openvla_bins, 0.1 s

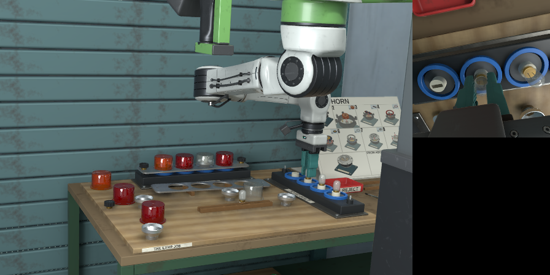R 311 104 1752, -4 98 20, 41 20 -89, 18. Base. Camera 511, 5 -98 -20

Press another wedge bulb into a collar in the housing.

128 128 128 128 128 128 85 128 128 128
